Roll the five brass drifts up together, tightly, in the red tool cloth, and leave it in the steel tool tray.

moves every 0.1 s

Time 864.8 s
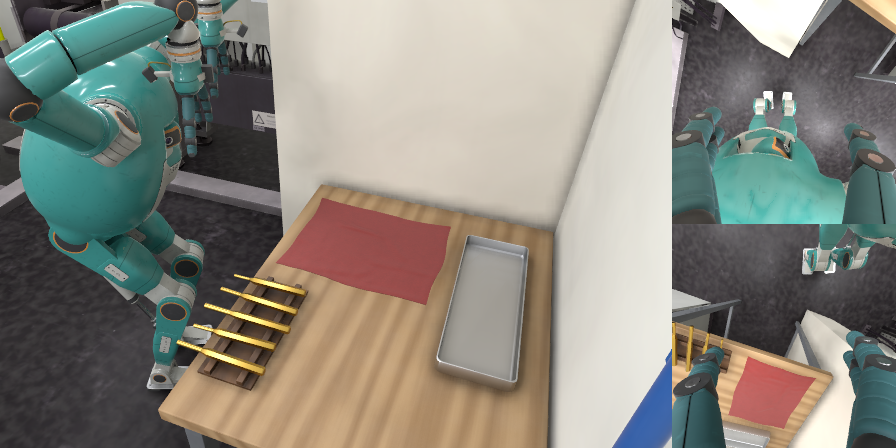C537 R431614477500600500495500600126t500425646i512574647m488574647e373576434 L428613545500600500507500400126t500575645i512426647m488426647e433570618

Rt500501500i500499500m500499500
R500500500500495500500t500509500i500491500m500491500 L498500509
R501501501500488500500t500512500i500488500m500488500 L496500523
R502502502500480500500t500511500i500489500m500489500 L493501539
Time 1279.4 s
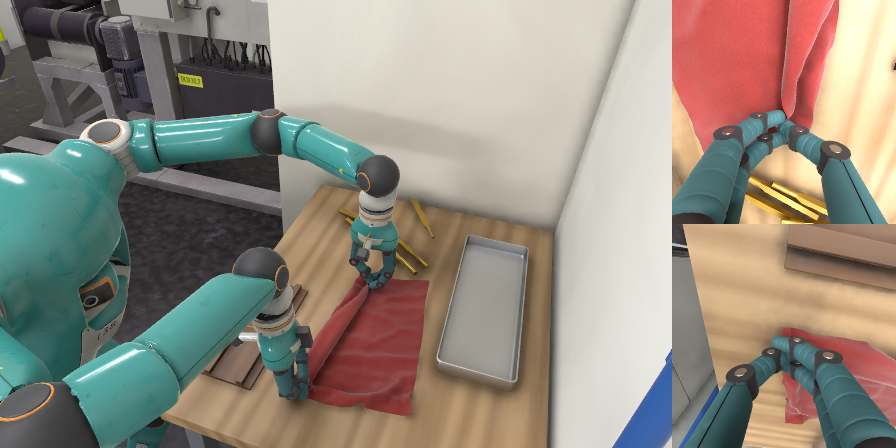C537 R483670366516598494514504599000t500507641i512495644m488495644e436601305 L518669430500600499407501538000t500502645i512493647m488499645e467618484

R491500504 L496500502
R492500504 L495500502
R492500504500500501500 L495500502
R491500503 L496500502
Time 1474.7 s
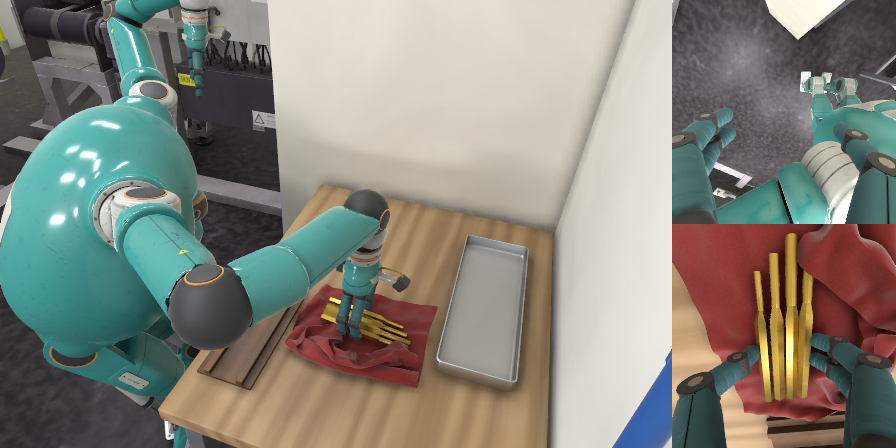C537 R510670405500600500458500409052t500466645i512535646m488534646e464603346 L413619556491600497526499403106t500562645i512439646m488439646e360591593

R500497500t500525493
R500497500i500479496m500480496
R500500499t500515497i500486498m500486498
R501500500i500491499m500491499
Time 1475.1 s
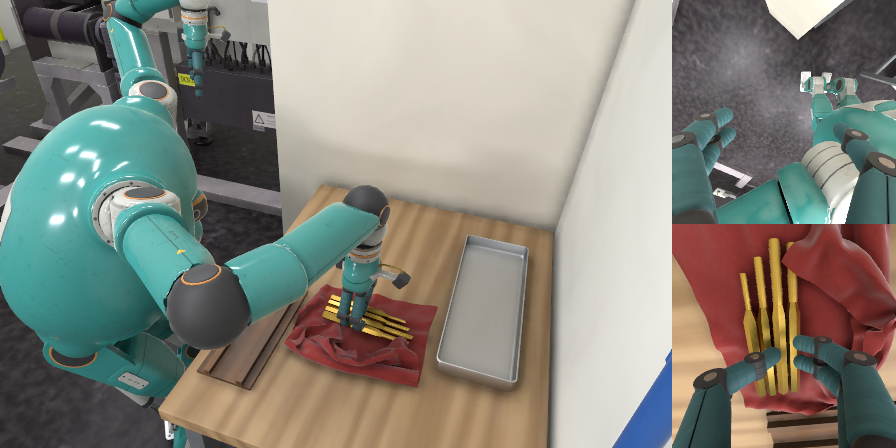C537 R510668404500600500458500409011t500489639i512516643m488516643e464603346 L413619556491600497526499403106t500562645i512439646m488439646e360591593

R500497500t500505501i500493500m500493500
Rt500506499i500493499m500493499
R500499500t500508498i500492499m500492499
Rt500492506i500505504m500505504
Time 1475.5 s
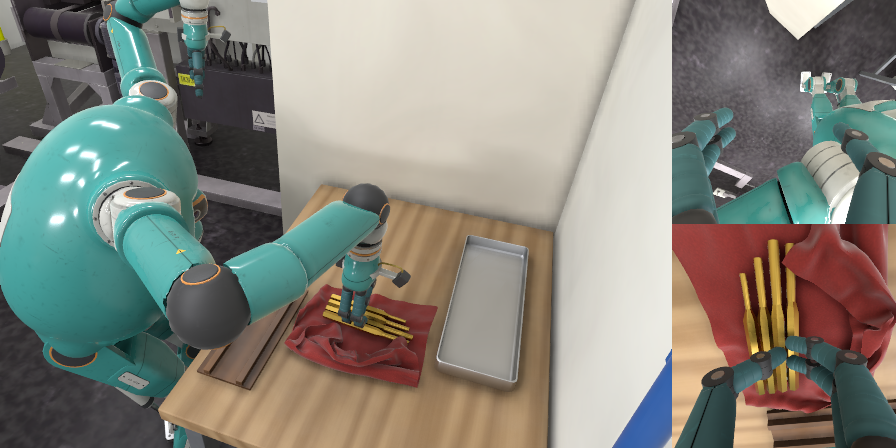C537 R510668405500600500458500409000t500495639i512509642m488509642e464603346 L413619556491600497526499403106t500562645i512439646m488439646e360591593

Rt500493506i500504504m500504504
Rt500494506i500503504m500502504
Rt500501502i500499502
Rt500504501i500497501m500497501
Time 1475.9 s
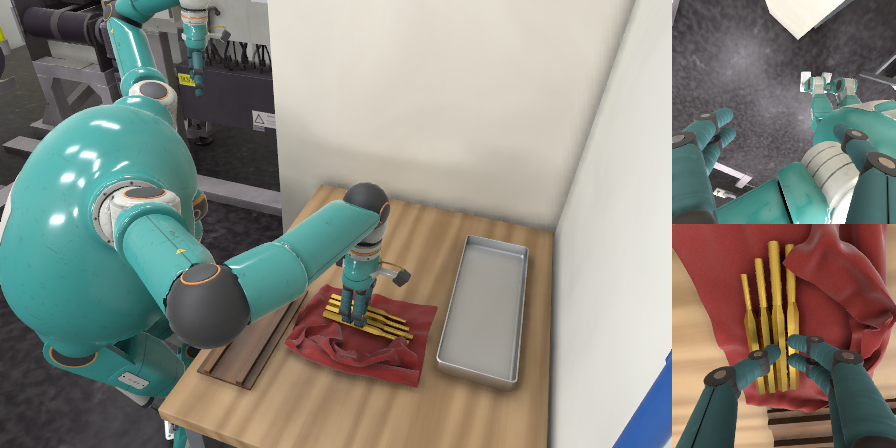C537 R510667405500600500458500409006t500488646i512511646m488511646e464603346 L413619556491600497526499403106t500562645i512439646m488439646e360591593

Rt500505500i500496500m500496500
Rt500505500i500496500m500496500
Rt500504500i500496501m500496501
Rt500501500i500496501m500496501
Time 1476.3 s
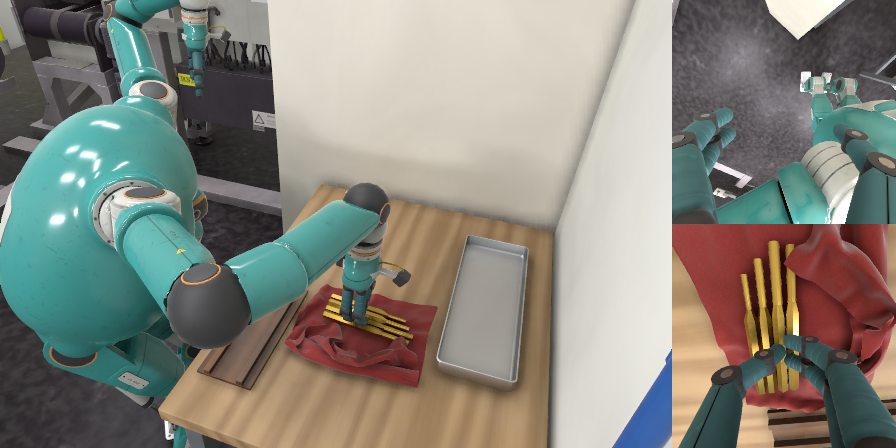C537 R510667405500600500458500409000t500494646i512507647m488507647e464603346 L413619556491600497526499403106t500562645i512439646m488439646e360591593

R500500500t500505497i500497498m500497498
R500492501i500498498m500498498
R501483504500499500500
R506484515t500504500i500498500m500498500
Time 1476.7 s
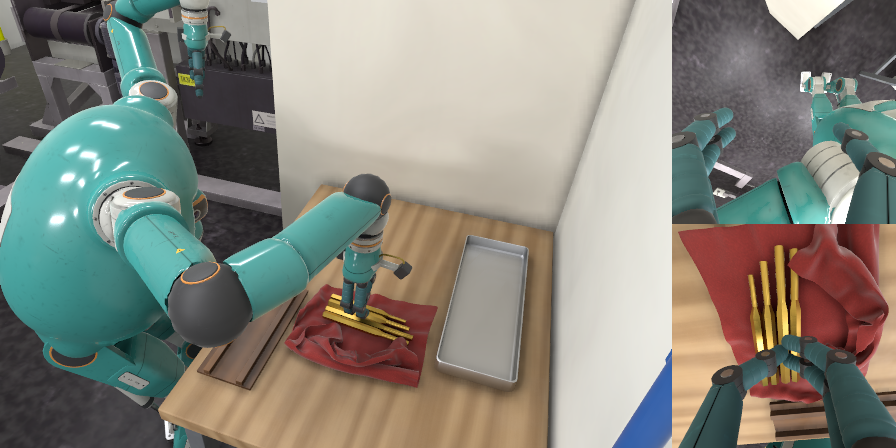C537 R511664405500600500458500409000t500496644i512506646m488506646e464602346 L413619556491600497526499403106t500562645i512439646m488439646e360591593

R510490527500499500500t500502500i500499500m500499500
R512495533t500502500e528499522
R514497535
R513498535
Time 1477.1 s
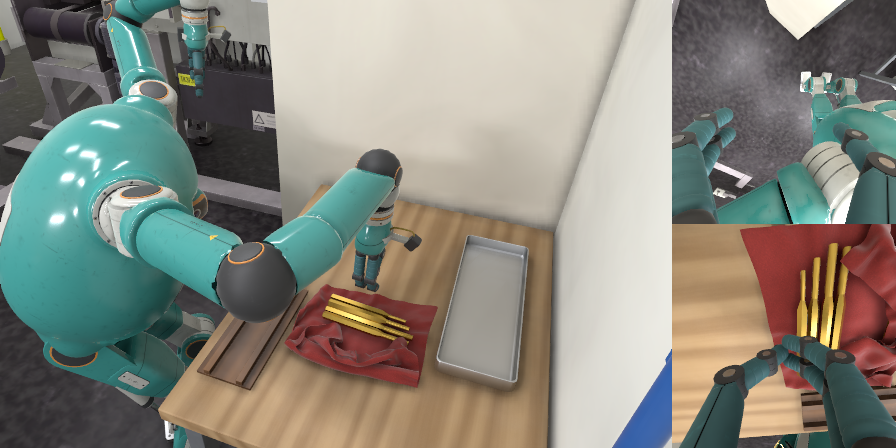C537 R516661421500600500459500409000t500496645i512506646m488506646e476602355 L413619556491600497526499403106t500562645i512439646m488439646e360591593

R512499534
R511498528
R508498520
R504499511
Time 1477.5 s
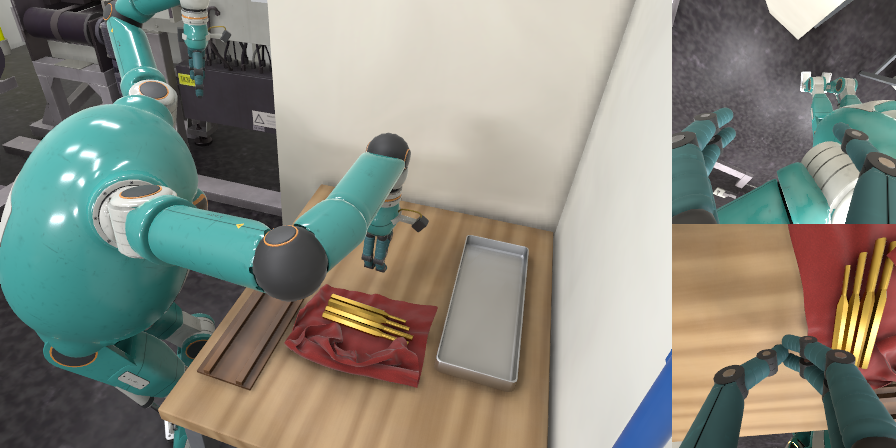C537 R520660431500600500459500409000t500496645i512506646m488506646e485603365 L413619556491600497526500403106t500562645i512439646m488439646e360591593

R501500504
hold
hold
Rt500511490i500508499m500507499
Rt500516487i500509500m500509500
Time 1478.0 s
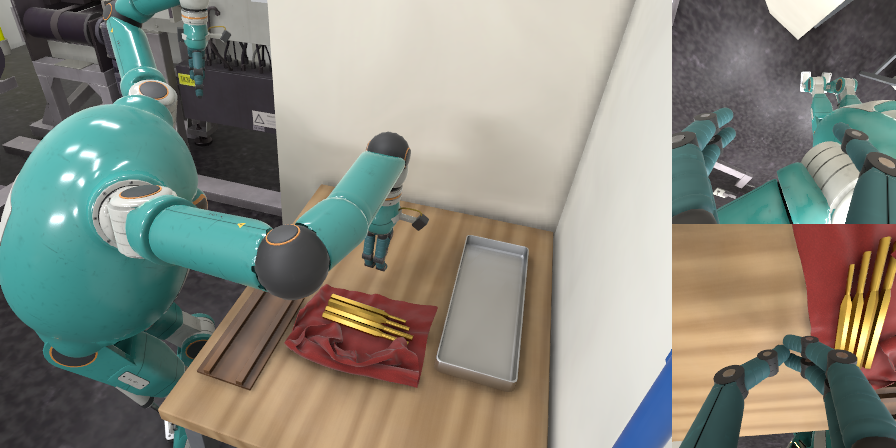C537 R521660432500600500459500409000t500497644i512507646m488507646e485603366 L413619556491600497526499403106t500562645i512439646m488439646e360591593

Rt500516487i500517505m500517505
Rt500511490i500517504m500517504
Ri500517504m500517504
Ri500518502m500518502
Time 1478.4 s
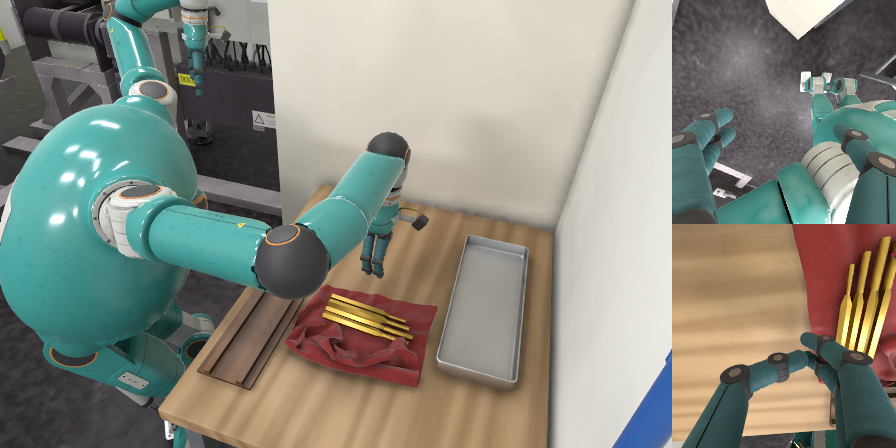C537 R521660432500600500459500409000t500514629i512528650m488528650e485603366 L413619556491600497526499403106t500562645i512439646m488439646e360591593

Ri500518501m500518501
Rt500501497i500518500m500518500
Rt500501496i500518499m500518499
Ri500518498m500518498
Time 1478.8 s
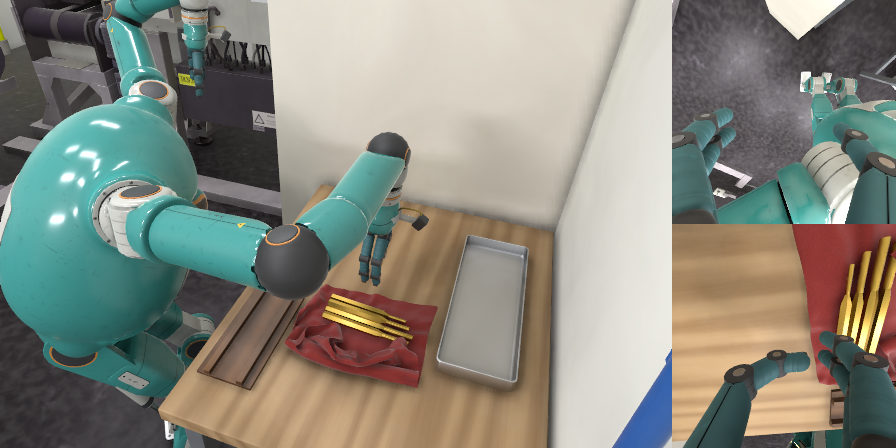C537 R521660432500600500459500409017t500515626i512549651m488549651e485603366 L413619556491600497526499403106t500562645i512439646m488439646e360591593

Rt500500498i500518497m500518497
Rt500500498i500518496m500518496
R500501501t500500498i500514497m500515497
R501504504t500500497i500511497m500511497
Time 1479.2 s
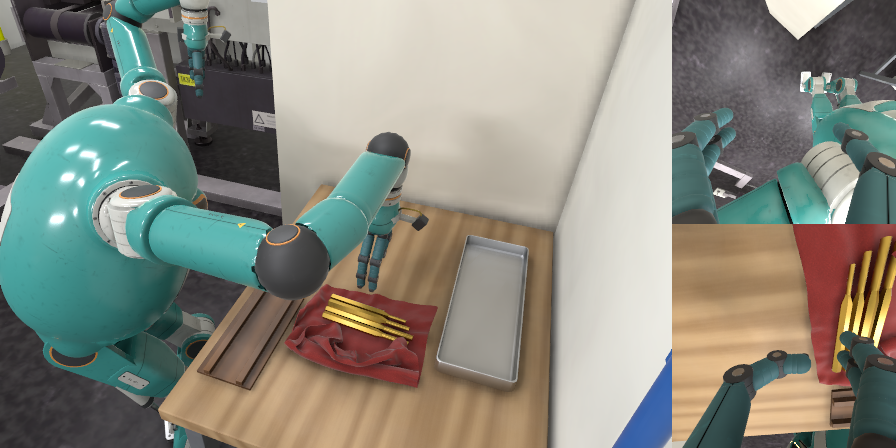C537 R521660432500600500459500409037t500515623i512569647m488569647e485603366 L413619556491600497526499403106t500562645i512439646m488439646e360591593

R502507507t500501497i500508498m500508498
R503509508t500501497i500507498m500508498
R503509508t500500501i500506498
R502508508t500499504i500505498m500505498
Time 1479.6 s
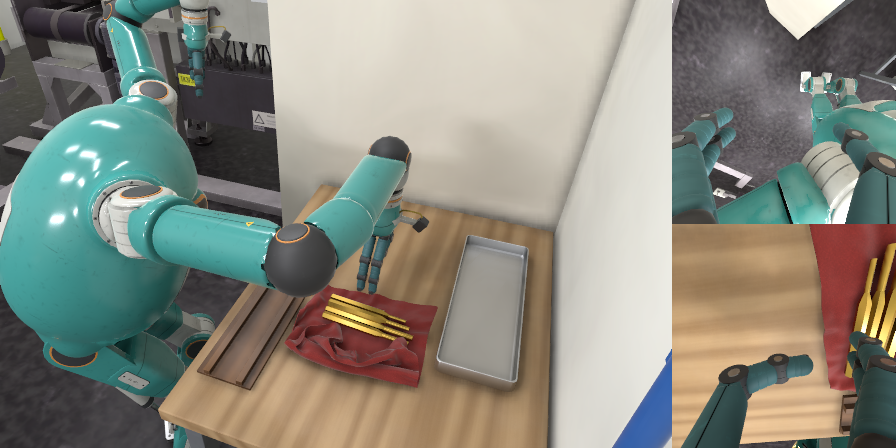C537 R522664436500600500459500409044t500516622i512577645m488578645e488605369 L413619556491600497526499403106t500562645i512439646m488439646e360591593

R502507507t500499506i500503499m500502499
R501505504t500498506
Rt500499504i500501500
R500500500
hold
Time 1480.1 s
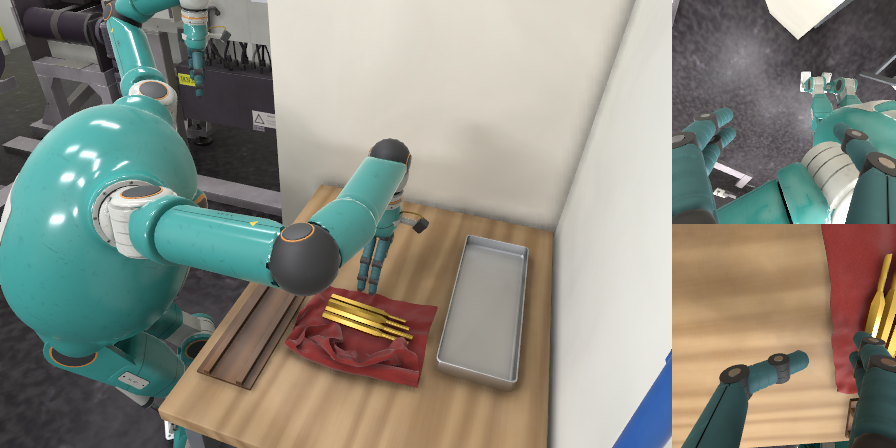C537 R522666438500600500459500409048t500514629i512580644m488579644e489606370 L413619556491600497526499403106t500562645i512439646m488439646e360591593

hold
R500504499
R500509497e499500499
R501511496
R501509497
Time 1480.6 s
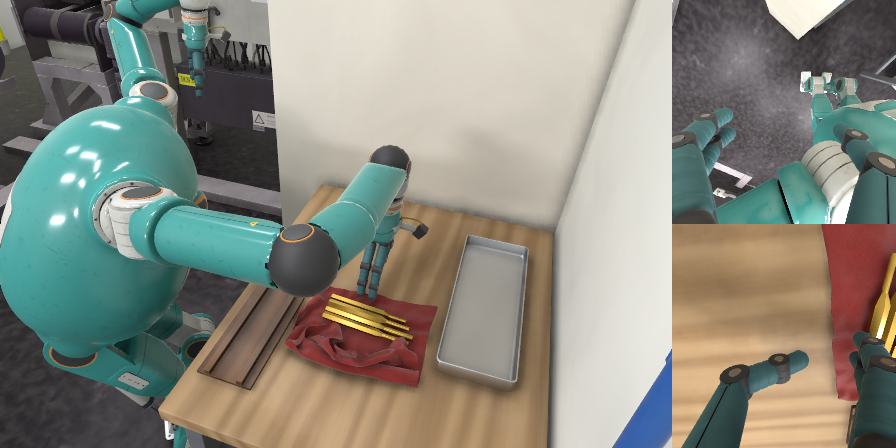C537 R522669437500600500459500409048t500514629i512579644m488579644e489606369 L413619556491600497526499403106t500562645i512439646m488439646e360592593

R499506495
R497504493
R496502492
R496500491
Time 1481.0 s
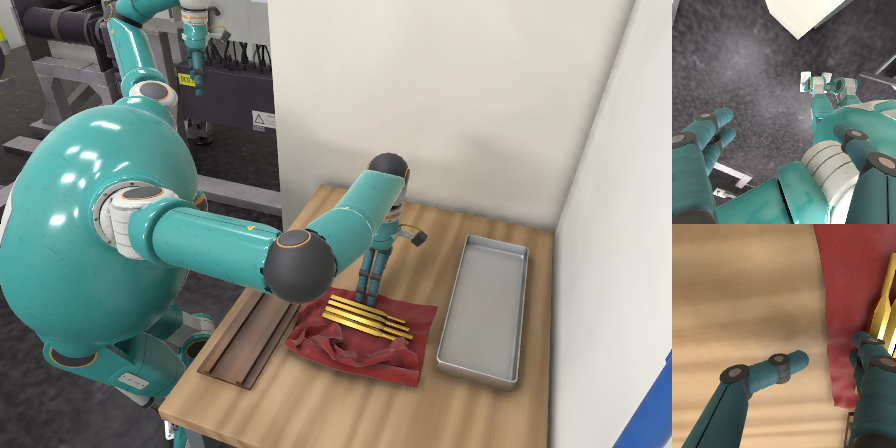C537 R521671434500600500459500409048t500514629i512579645m488579644e487607367 L413619556491600497526499403106t500562645i512439646m488439646e360592593

R496500490
R497500491i500501499m500502499
R497500491i500502499
R497500492i500503499m500503499
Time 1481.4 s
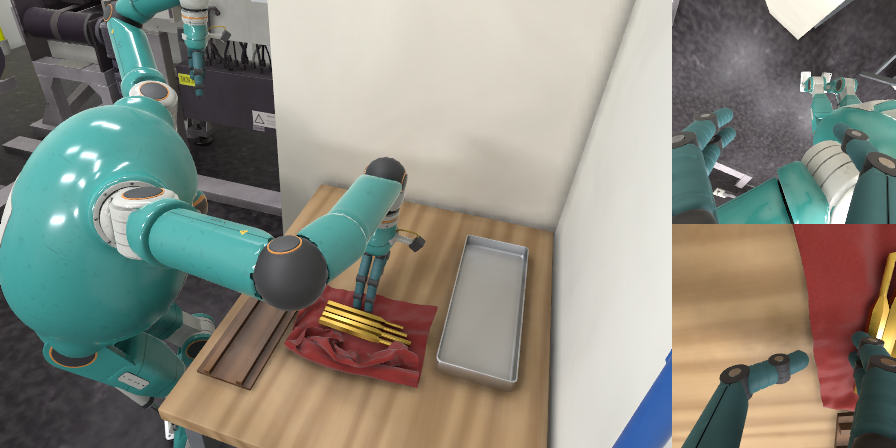C537 R520671430500600500459500409047t500514629i512578645m488578645e485607364 L413619556491600497526499403106t500562645i512439646m488439646e360592593

R498500495i500504498m500504498
Ri500504498m500504498
hold
Ri500501500m500501500
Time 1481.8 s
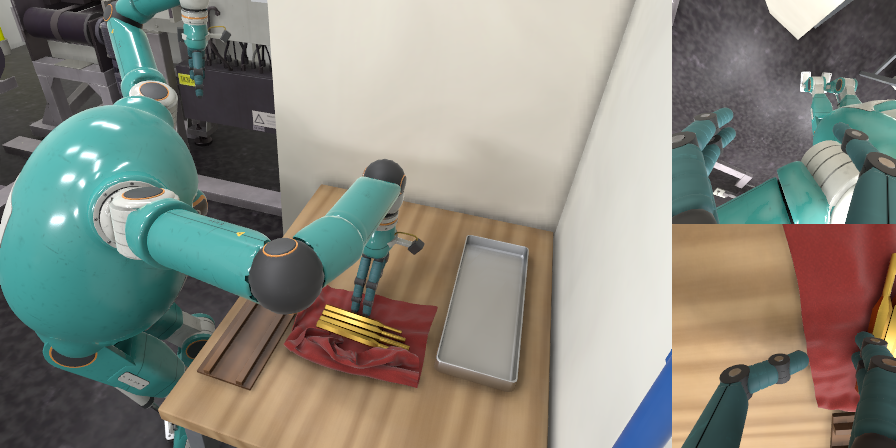C537 R519671429500600500459500409050t500514629i512581643m488581643e484606363 L413619556491600497526499403106t500562645i512439646m488439646e360592593

Ri500499501m500499501
Ri500496502m500497502
Ri500495502m500495502
R500492501i500498501m500497501
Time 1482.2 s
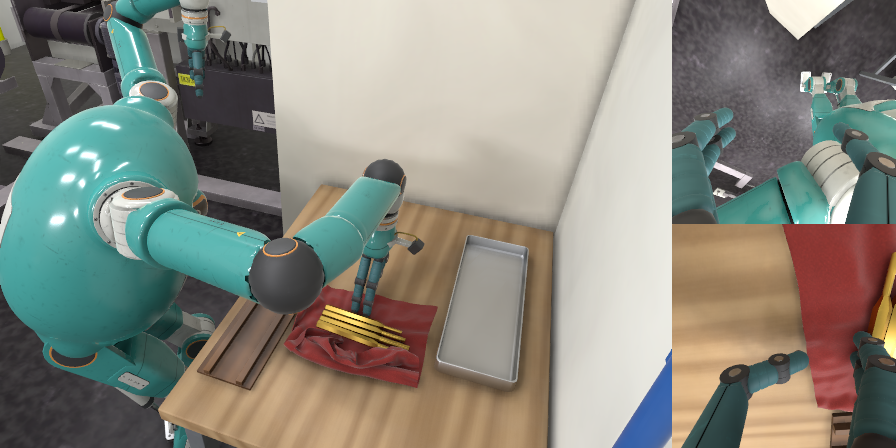C537 R519671429500600500459500409048t500514629i512579645m488579645e484606363 L413619556491600497526499403106t500562645i512439646m488439646e360592593

R500482501m500499500
R500486501i500502499m500502499
hold
R500500500
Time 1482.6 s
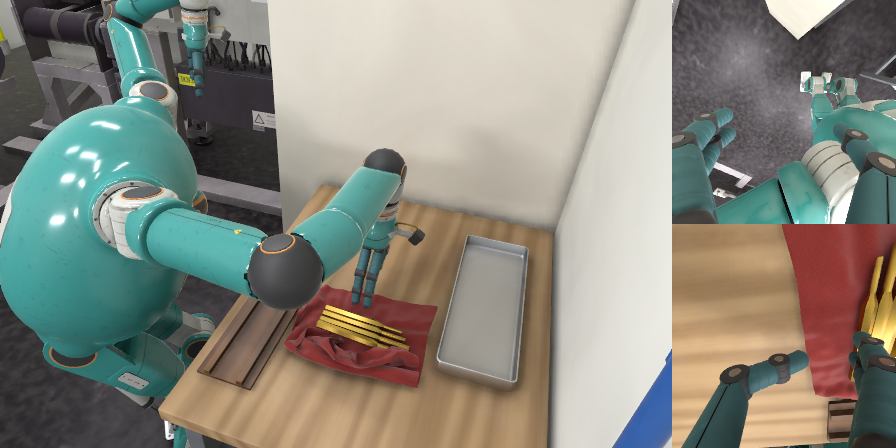C537 R519666429500600500459500409048t500514629i512579644m488579645e483605363 L413619556491600497526499403106t500562645i512439646m488439646e360592593

Rt500490506i500492502m500493502
R499491499t500460517i500484502m500484502
R498480497t500461516i500484502m500484502
R495480487500499500500i500487500m500487500
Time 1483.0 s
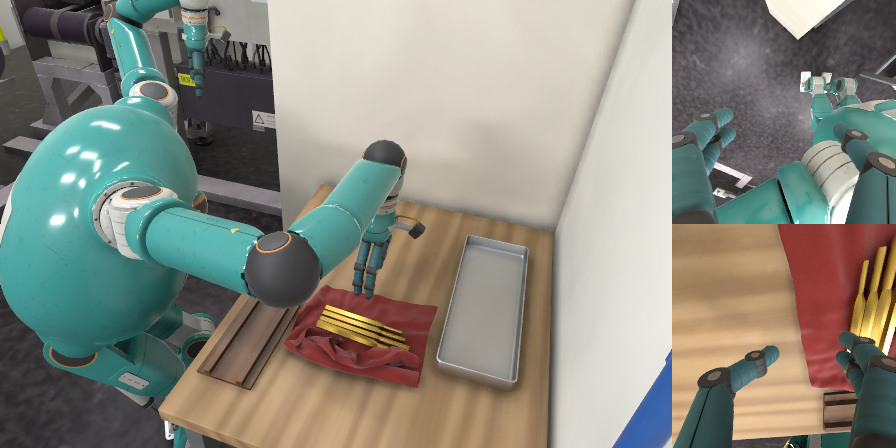C537 R519660428500600500459500409066t500481644i512564647m488564647e483604362 L413619556491600497526499403106t500562645i512439646m488439646e360592593

R491487475i500488500m500489500
R488494468500499500500i500489500m500489500
R487497466i500488500m500488500
R487498466500499500500i500488500m500489500
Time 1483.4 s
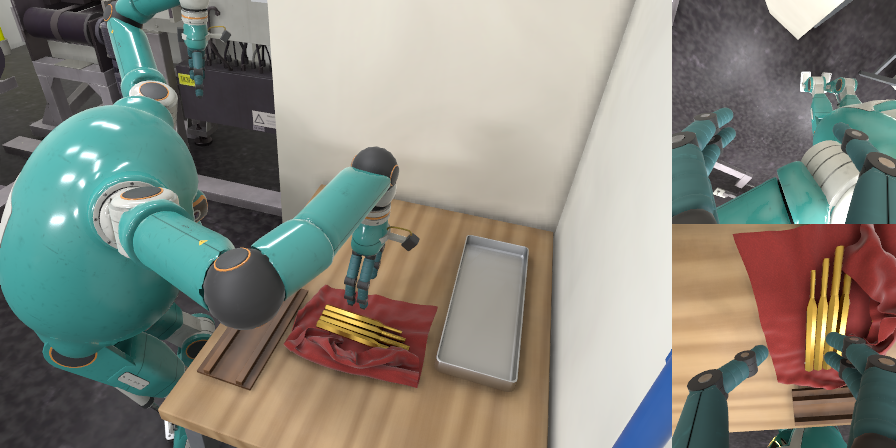C537 R513658414500600500460500408059t500474646i512550647m488551647e473602353 L413619556491600497526499403106t500562645i512439646m488439646e360592593

R487497467i500488500m500489500
R487497466500499501500i500488500m500488500
R487498466500498501500i500488500m500488500
R487498467i500488500m500488500
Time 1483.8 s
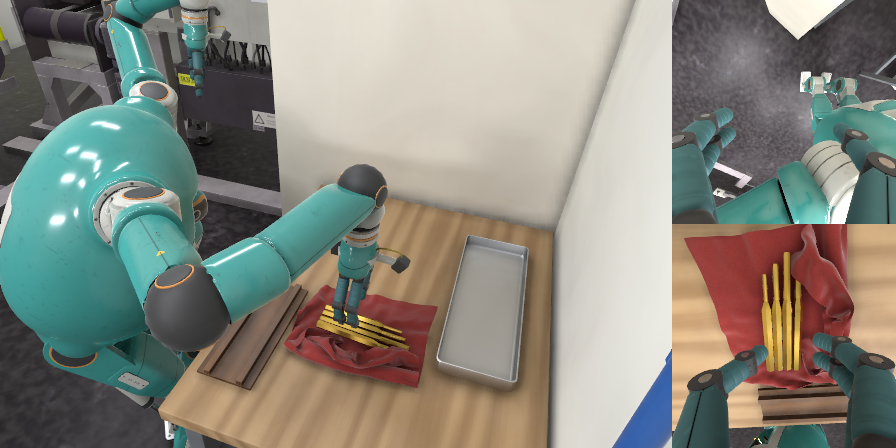C537 R508657399500600501462500407046t500474646i512537647m488537647e459601344 L413619556491600497526499403106t500562645i512439646m488439646e360592593

R487498466500499500500i500488500m500488500
R487498466t500502500i500499500m500499500
R487498468499499500500t500508498i500496499m500495499
R490501476t500499500i500495500m500495500
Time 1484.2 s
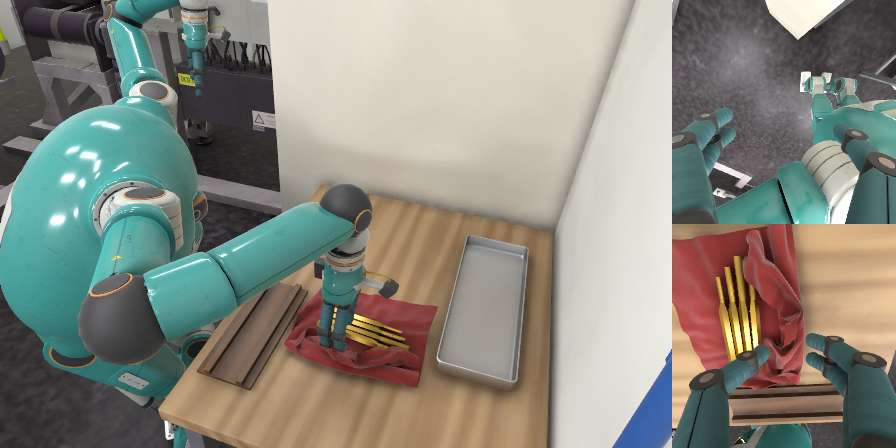C537 R502656384500600500464500407036t500478645i512530646m488531647e444599338 L413619556491600497526499403106t500562645i512439646m488439646e360592593

R495505486t500504499i500494499m500494499
R498505493t500496501i500496500m500496500
hold
hold
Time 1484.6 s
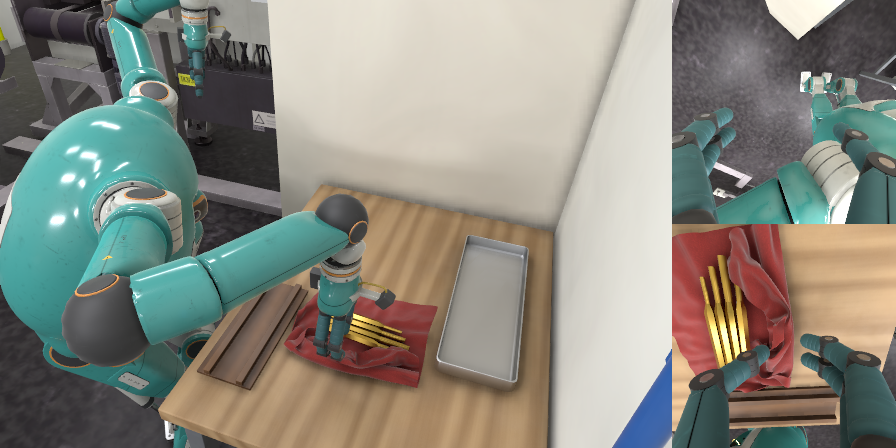C537 R501657382500600500464500407033t500475646i512525646m488526646e440599337 L413619556491600497526499403106t500562645i512439646m488439646e360592593

R501502501t500503500i500498500m500498500
R502505502t500505500i500496500m500495500
R503506503t500505500
R503506503t500504500i500496500m500496500
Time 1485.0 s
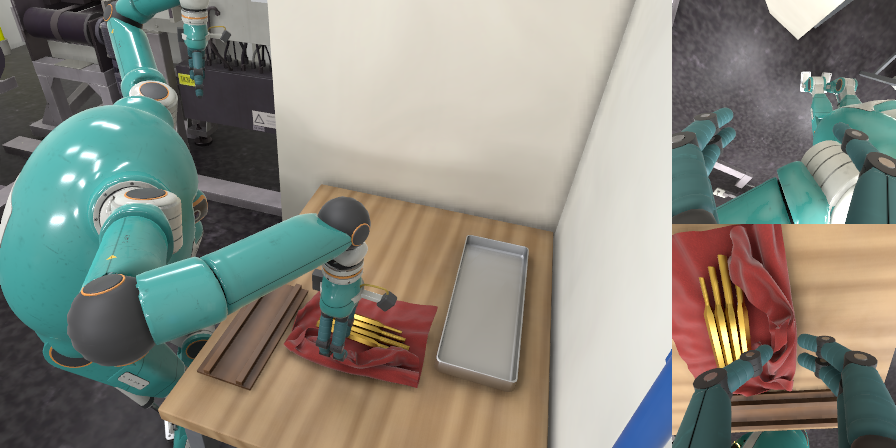C537 R502659383500600500464500407025t500480646i512522646m488522646e441599338 L413619556491600497526499403106t500562645i512439646m488439646e360592593

R502506503t500503500i500496500m500495500
R502506503i500496500
R502506503t500502499i500499500m500499500
R502506502t500506498i500497499m500497499
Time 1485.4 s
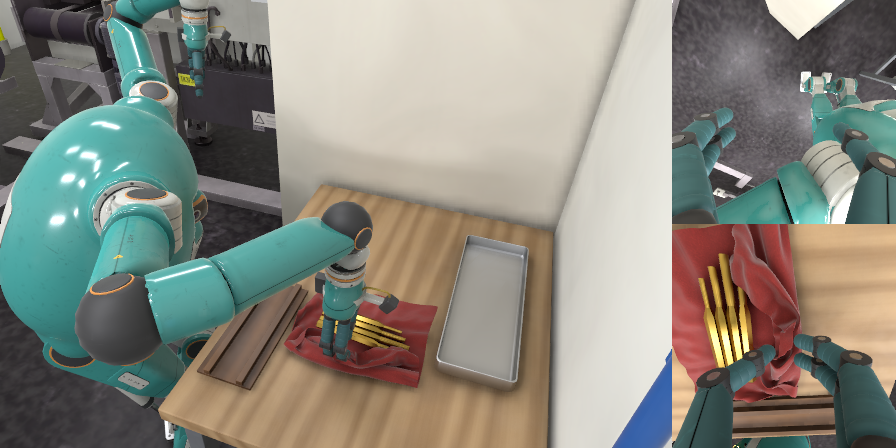C537 R503662384500600500464500407019t500482645i512519646m488518646e443599338 L413619556491600497526499403106t500562645i512439646m488439646e360592593

R501507501t500501500i500500501m500499500
R500508500t500503499i500498499m500497499
R500508500t500497501i500499501m500500501
R500508500
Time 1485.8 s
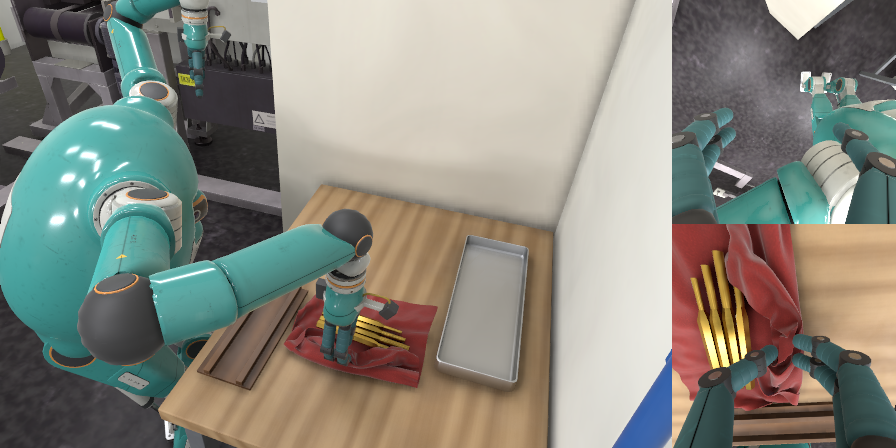C537 R503665384500600500464500407015t500485644i512517646m488516646e444599338 L413619556491600497526499403106t500562645i512439646m488439646e360592593

R500507500
R500506500
hold
hold
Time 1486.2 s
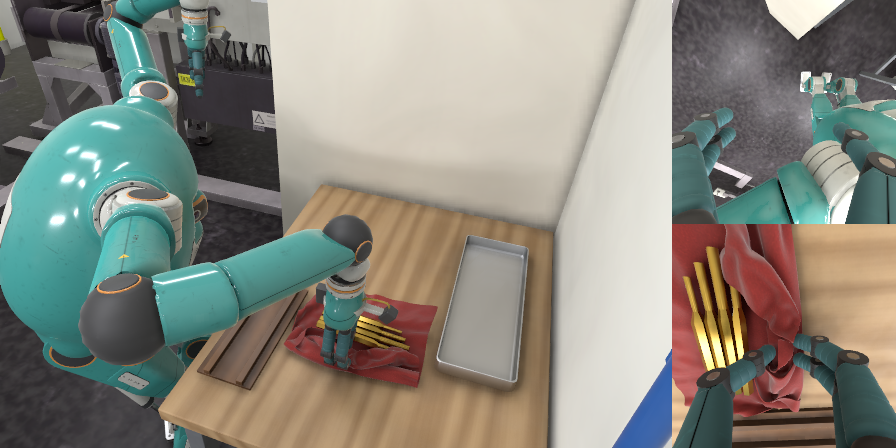C537 R503668384500600500464500407018t500482645i512517647m488517647e444600338 L413619556491600497526499403106t500562645i512439646m488439646e360592593

hold
R500500500t500504500i500494500m500494500
hold
R500501500t500505500m500494500
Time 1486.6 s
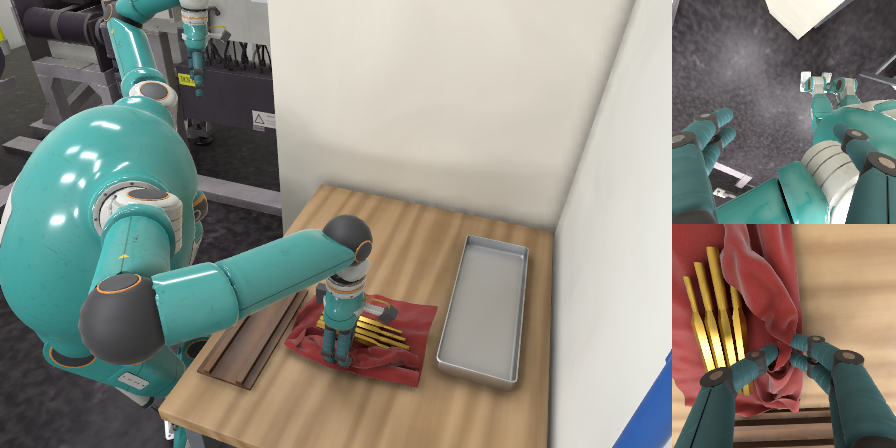C537 R503668384500600500464500407012t500485645i512514647m488514647e444600338 L413619556491600497526499403106t500562645i512439646m488439646e360592593

Rt500505500i500494499m500494499
R500501500t500504500i500494499m500494499
R500502500t500505500i500495500m500494500
Rt500505500i500495500m500495500
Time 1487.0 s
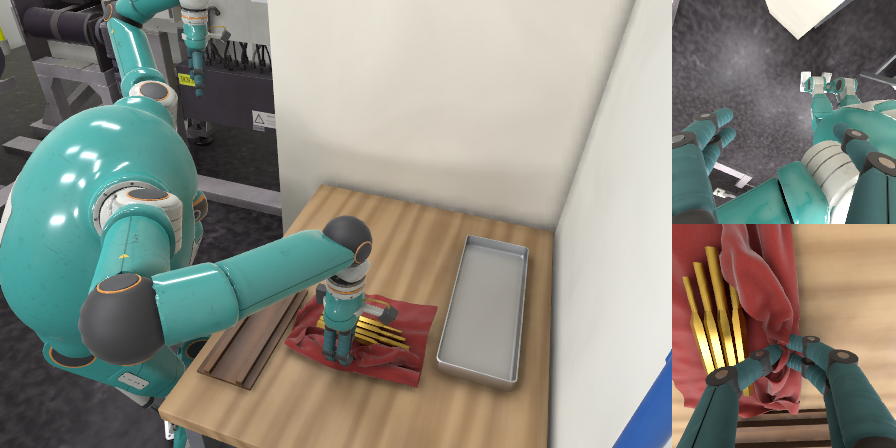C537 R503668384500600500464500407002t500489646i512509647m488508647e444600338 L413619556491600497526499403106t500562645i512439646m488439646e360592593

Rt500505500i500495500m500495500
Rt500501500i500499500m500494500
R500502500i500500499m500493499
R500502500t500512495i500491496m500491496
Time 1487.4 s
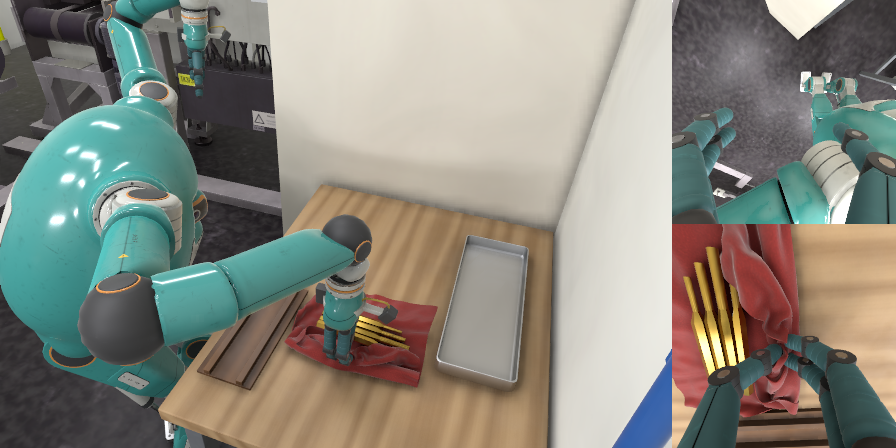C537 R503668384500600500464500407000t500489647i512508647m488505648e444599338 L413619556491600497526499403106t500562645i512439646m488439646e360592593

R500501500t500521490i500484493m500486492
Rt500527484i500480490m500481488
Rt500524486m500481489
hold
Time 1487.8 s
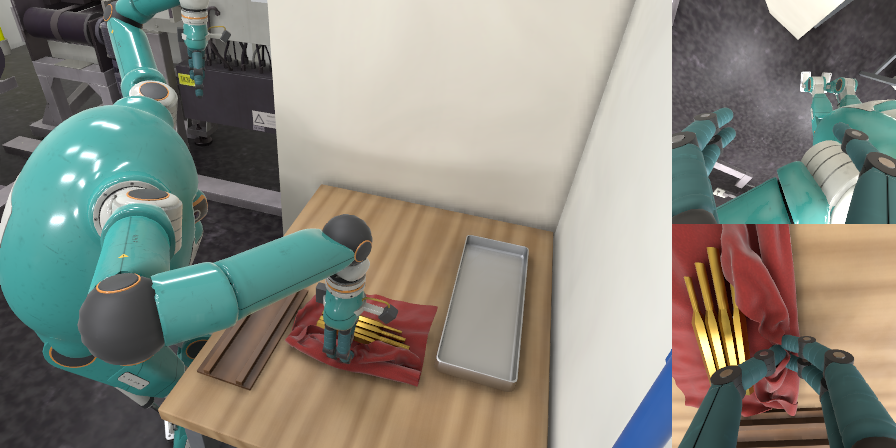C537 R503667384500600500464500407000t500494645i512504645m488504646e444599338 L413619556491600497526499403106t500562645i512439646m488439646e360592593

R500501500
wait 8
R500501500
hold
hold
hold
hold
R500495501
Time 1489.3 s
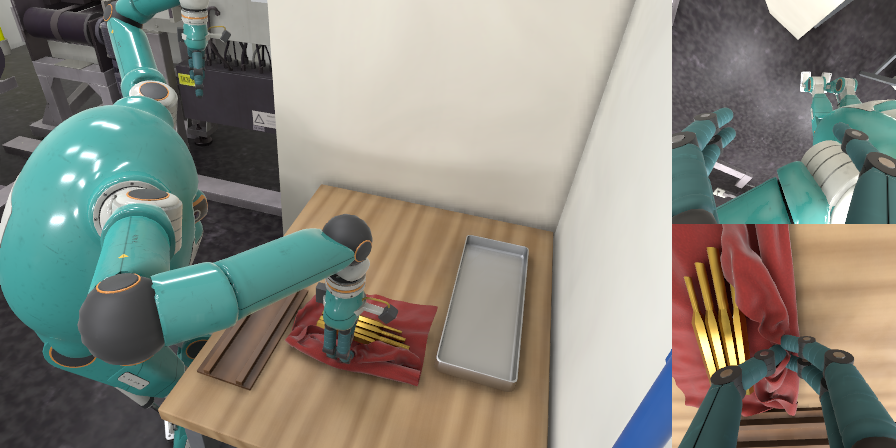C537 R503667384500600500464500407000t500494645i512504645m488504646e444599338 L413619556491600497526499403106t500562645i512439646m488439646e360592593

R500490502
R501487502
R501487502
R501487502
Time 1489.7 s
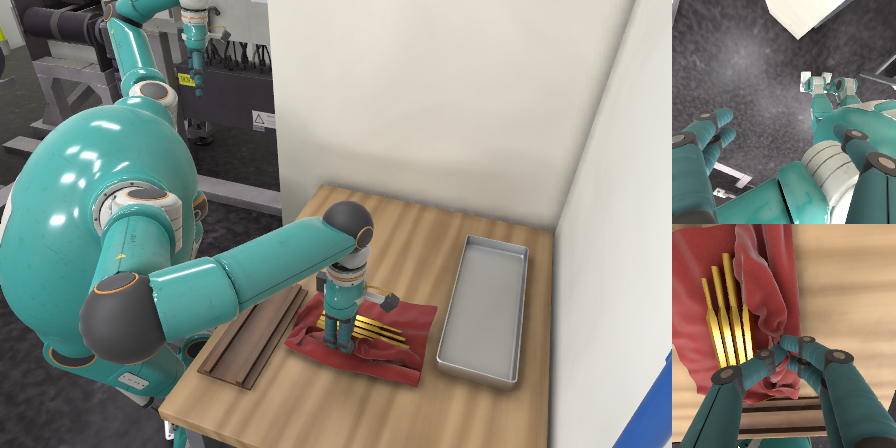C537 R503662385500600500464500407000t500494645i512504645m488503646e444599338 L413619556491600497526499403106t500562645i512439646m488439646e360592593

R501488503
R502490506
R504492509
R505497510
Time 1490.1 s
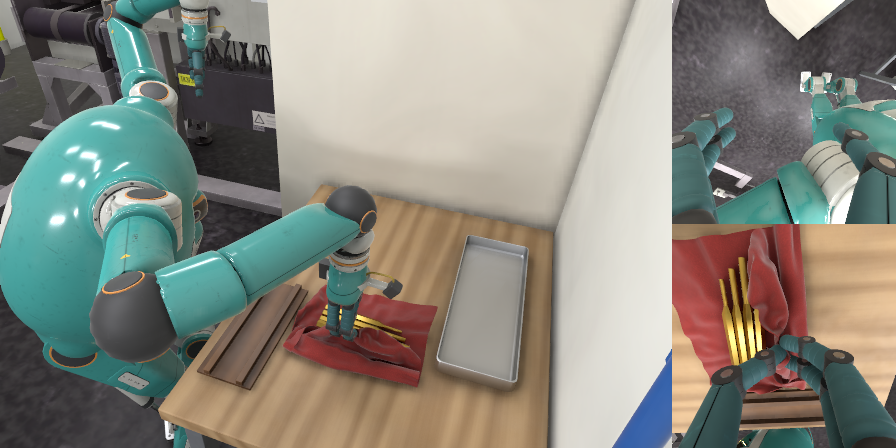C537 R504658388500600500464500407000t500494645i512504645m488503646e446599339 L413619556491600497526499403106t500562645i512439646m488439646e360592593

R505500512
R505501512
R505502512
R505502512
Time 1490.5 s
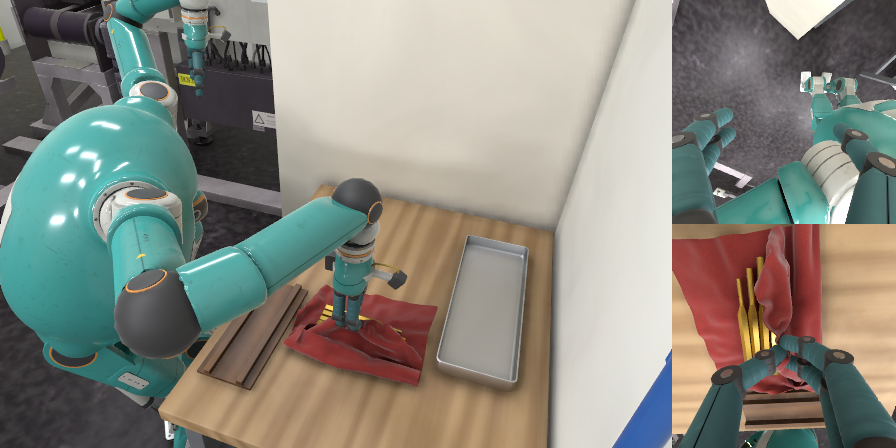C537 R506658392500600500464500407000t500494645i512504645m488503646e452600341 L413619556491600497526499403106t500562645i512439646m488439646e360592593

R505502512
R505502511
R504502510
R502501506
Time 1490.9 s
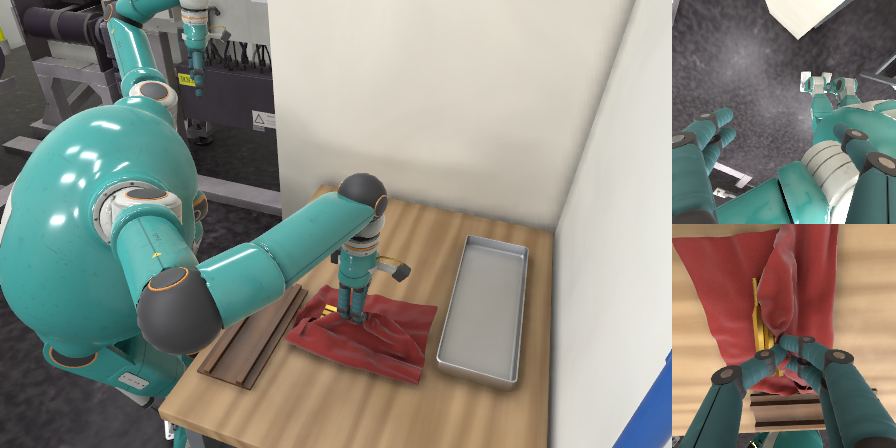C537 R508659398500600500464500407000t500494645i512504645m488503646e457601343 L413619556491600497526499403106t500562645i512439646m488439646e360592593

R501500502
hold
hold
hold
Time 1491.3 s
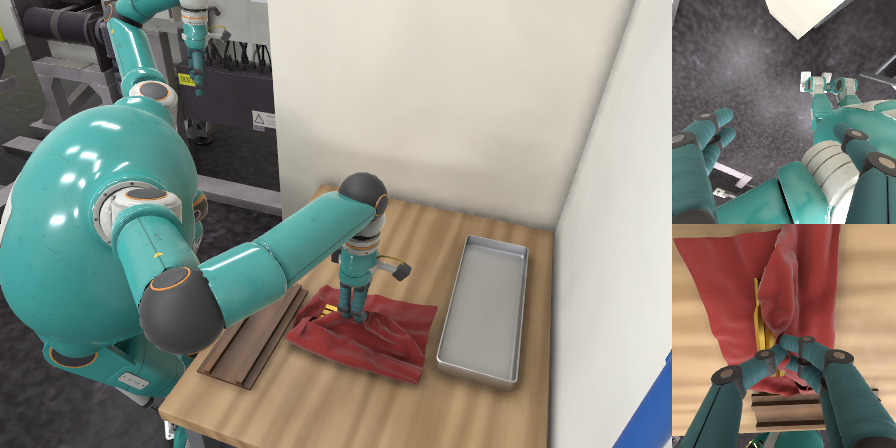C537 R509659398500600500464500407000t500494645i512504645m488503646e457601343 L413619556491600497526499403106t500562645i512439646m488439646e360592593

hold
hold
R502502506
R505503512
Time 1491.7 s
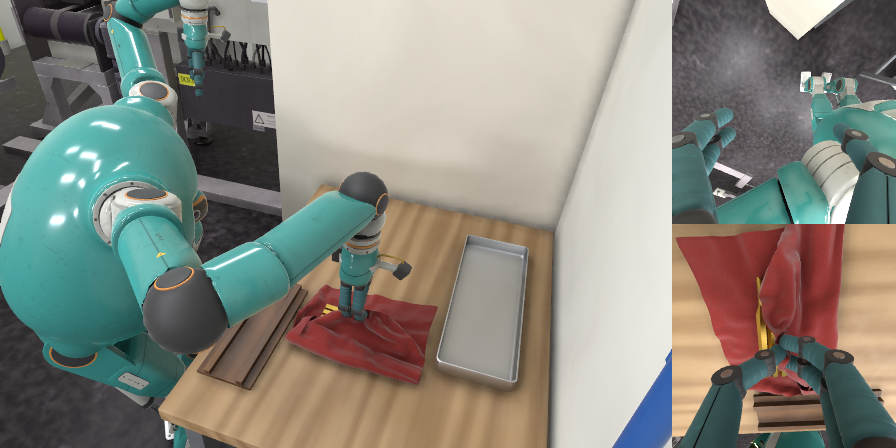C537 R509659399500600500464500407000t500494645i512504645m488503646e458601343 L413619556491600497526499403106t500562645i512439646m488439646e360592593

R507504514
R507504513
R506504513
R506504513
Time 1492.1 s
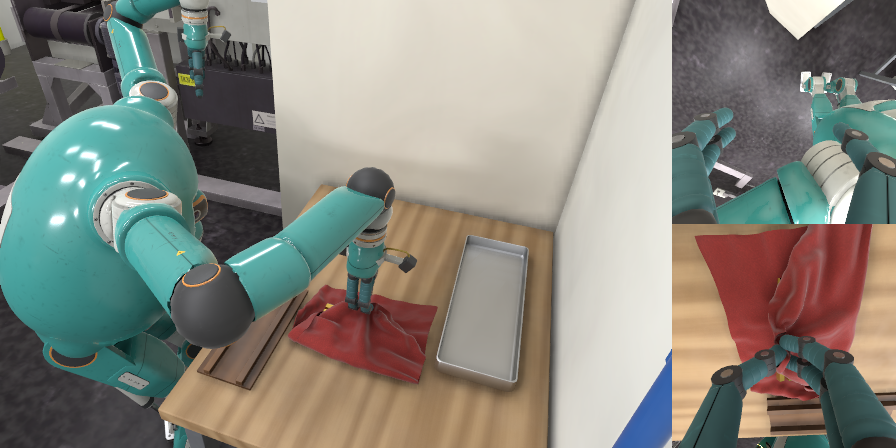C537 R512661406500600500464500407000t500494645i512504645m488503646e465603347 L413619556491600497526499403106t500562645i512439646m488439646e360592593

R506505513
R505505512
R505506512
R505506511
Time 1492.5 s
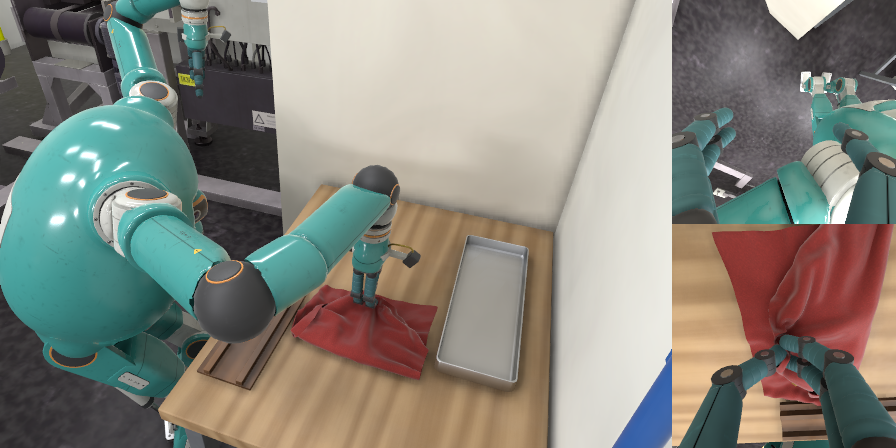C537 R515664411500600500464500407000t500494645i512504645m488503646e470605350 L413619556491600497526499403106t500562645i512439646m488439646e360592593

R504507510
R504507509
R504507509
R504507509e507500506
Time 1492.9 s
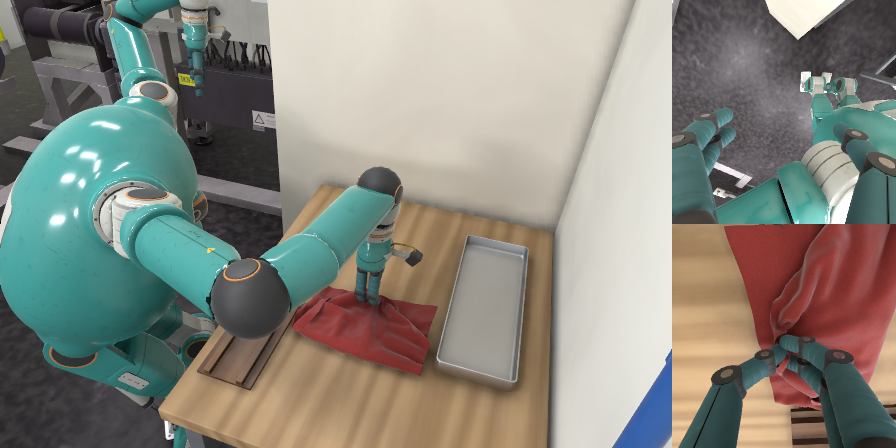C537 R516667415500600500464500407000t500494645i512504645m488503646e474606353 L413619556491600497526499403106t500562645i512439646m488439646e360592593

R504506508
R503505507
R502504504
hold
